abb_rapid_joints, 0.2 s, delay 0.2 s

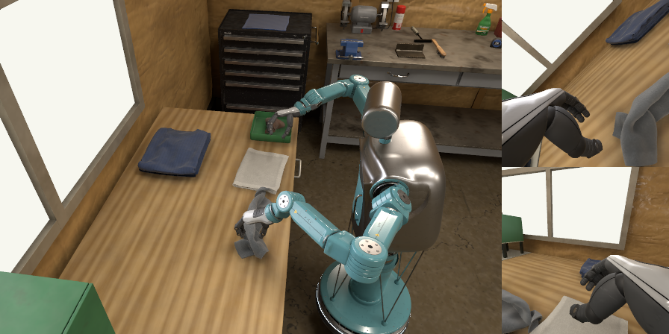R joints 108 82 -88 132 68 -34 75, 504 -205 1032, 20 65 -73, 97 -3 25, 39, tips 15 20 124, 21 74 125, 4 74 125. L joints 137 70 -121 122 66 -60 58, 535 311 968, 8 0 -100, -100 1 -8, 47, tips 15 -16 125, 21 -78 125, 4 -78 126. Torso joints 211. Base. Camera 409 1161 1979, 12 -76 -64, -99 -16 1
T_ROB_R: MoveAbsJ [107.7,82.1,-88.5,132.2,68.5,-34.2,74.8], vmax, fine, tool0;
T_ROB_R: g_MoveTo 39.5;
T_ROB_R: Set_thumb [14.8,19.7,124.2];
T_ROB_R: Set_index [21.1,74.0,125.0];
T_ROB_R: Set_middle [3.6,74.3,125.5];
T_ROB_L: MoveAbsJ [137.0,70.4,-120.7,122.0,65.9,-60.0,58.3], vmax, fine, tool0;
T_ROB_L: g_MoveTo 46.7;
T_ROB_L: Set_thumb [15.0,-15.9,124.5];
T_ROB_L: Set_index [20.8,-77.5,125.2];
T_ROB_L: Set_middle [3.7,-77.6,125.5];
Set_torso [210.9];
Set_base [0.0,0.0,0.0];

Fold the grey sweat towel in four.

T_ROB_R: g_MoveTo 39.2;
T_ROB_R: Set_thumb [15.1,19.9,124.2];
T_ROB_R: Set_index [21.0,74.1,124.9];
T_ROB_R: Set_middle [3.7,74.3,125.4];
T_ROB_L: MoveAbsJ [134.3,70.1,-120.9,118.4,70.3,-52.8,45.5], vmax, fine, tool0;
T_ROB_L: g_MoveTo 41.0;
T_ROB_L: Set_thumb [15.0,-21.3,123.5];
T_ROB_L: Set_index [20.8,-75.3,125.2];
T_ROB_L: Set_middle [3.7,-75.4,124.5];
